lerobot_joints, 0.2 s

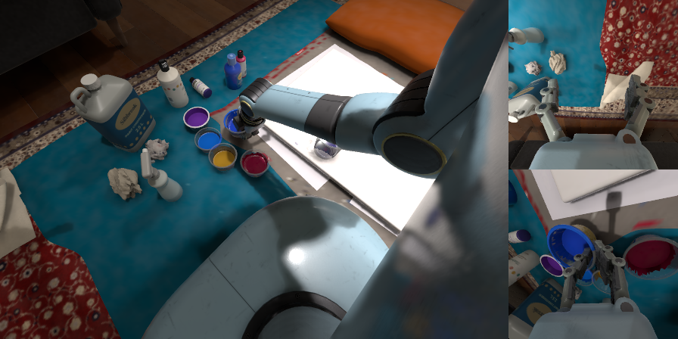R joints 16 6 74 1 -44 -74, 445 -312 88, 32 -9 -94, -91 23 -34, 3. L joints 40 0 99 0 -114 0, 538 242 345, -5 0 -100, 0 100 0, 104. Torso joints 13. Head -46 65. Camera 144 -43 666, 29 -30 -91, -72 -70 0
{"right_j1.pos": 16.5, "right_j2.pos": 6.3, "right_j3.pos": 73.9, "right_j4.pos": 0.6, "right_j5.pos": -44.0, "right_j6.pos": -73.7, "right_grip.pos": 3, "left_j1.pos": 40.0, "left_j2.pos": -0.1, "left_j3.pos": 98.7, "left_j4.pos": -0.4, "left_j5.pos": -114.0, "left_j6.pos": -0.1, "left_grip.pos": 100, "t1.pos": 13.2, "pan.pos": -45.9, "tilt.pos": 65.2}

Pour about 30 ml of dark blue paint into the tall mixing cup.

{"right_j1.pos": 18.7, "right_j2.pos": 5.9, "right_j3.pos": 66.9, "right_j4.pos": 0.2, "right_j5.pos": -39.2, "right_j6.pos": -73.8, "right_grip.pos": 0, "left_j1.pos": 40.0, "left_j2.pos": -0.1, "left_j3.pos": 98.6, "left_j4.pos": -0.3, "left_j5.pos": -114.0, "left_j6.pos": -0.1, "left_grip.pos": 100, "t1.pos": 13.2, "pan.pos": -46.0, "tilt.pos": 65.2}
